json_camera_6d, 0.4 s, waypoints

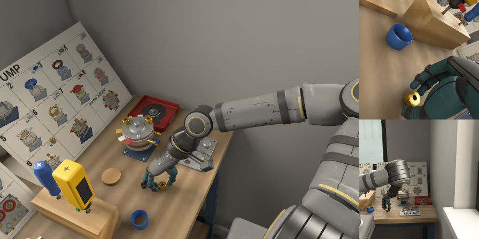R -44 169 722, 4 72 69, -97 20 -16, 25, tips 12 20 104, 20 58 105, 5 58 105. Base. Camera 638, -3 -72 -69
{"arm": {"position": [-0.044, 0.169, 0.722], "rotation": [0.256, 0.665, -0.702, -0.966, 0.203, -0.160], "gripper": 0.025, "thumb": [0.012, 0.020, 0.104], "index": [0.020, 0.058, 0.105], "middle": [0.005, 0.058, 0.105]}, "base": [0.000, 0.000, 0.000]}

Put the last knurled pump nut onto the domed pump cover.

{"arm": {"position": [-0.044, 0.169, 0.723], "rotation": [0.256, 0.665, -0.701, -0.966, 0.204, -0.159], "gripper": 0.017, "thumb": [0.013, 0.024, 0.104], "index": [0.020, 0.053, 0.105], "middle": [0.005, 0.054, 0.105]}, "base": [0.000, 0.000, 0.000]}
